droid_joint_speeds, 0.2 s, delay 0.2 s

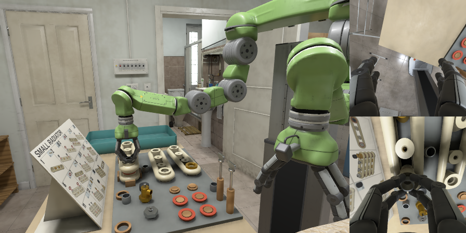R joints 19 11 52 40 134 129 -42, 561 -358 114, 0 0 -100, -92 39 0, 7, tips 19 -11 146, 18 12 146, -18 9 145, -18 -10 145. L joints 8 -27 94 50 69 -158 151, 460 252 210, 0 0 -100, 0 -100 0, 126, tips 18 74 147, 18 -74 147, -18 -74 147, -18 74 147. Torso joints 835. Base. Camera 849 405 458, -55 -81 -21, -82 57 -2

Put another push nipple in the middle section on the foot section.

[0.00, -0.01, 0.00, 0.00, 0.00, 0.00, 0.00, 0.85, -0.002, -0.030, -0.001, 0.000, 0.029, 0.000, 0.000, 0.034, 0.000, 0.000, -0.030, 0.000, 0.00, 0.00, 0.00, 0.00, 0.00, 0.00, 0.00, 0.00, 0.000, 0.000, 0.000, 0.000, 0.000, 0.000, 0.000, 0.000, 0.000, 0.000, 0.000, 0.000, 0.000, 0.000, 0.000, 0.00]
